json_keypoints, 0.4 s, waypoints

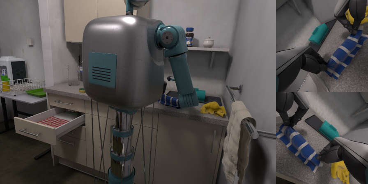R 438 -173 384, 2 0 -100, 100 7 2, 0, tips 13 47 123, 21 44 124, 4 50 127. L 451 -9 384, 3 0 -100, -97 24 -3, 0, tips 15 -40 124, 22 -52 126, 4 -48 125. Base. Camera -700 -571 706, 80 55 -25, 57 -82 5
{"right": {"points": [435.4, -173.3, 504.1, 428.2, -173.5, 383.9, 448.1, -172.0, 384.4], "thumb": [12.7, 47.5, 123.3], "index": [21.2, 44.2, 123.5], "middle": [3.7, 49.9, 126.5]}, "left": {"points": [448.3, -8.6, 503.9, 441.7, -6.2, 383.7, 461.1, -10.9, 384.2], "thumb": [15.5, -40.2, 124.4], "index": [21.6, -51.7, 126.0], "middle": [3.9, -47.7, 125.5]}, "base": [0.0, 0.0, 0.000]}

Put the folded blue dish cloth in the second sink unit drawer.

{"right": {"points": [464.4, -175.3, 470.0, 457.3, -175.4, 349.8, 477.5, -174.0, 350.3], "thumb": [22.6, 90.3, 94.3], "index": [16.2, 16.7, 105.7], "middle": [5.6, 30.7, 114.1]}, "left": {"points": [476.9, -10.4, 469.4, 470.6, -8.3, 349.1, 490.0, -13.0, 349.7], "thumb": [22.5, -87.5, 93.4], "index": [17.3, -18.5, 105.8], "middle": [5.8, -30.4, 114.3]}, "base": [-0.1, 0.2, 0.000]}
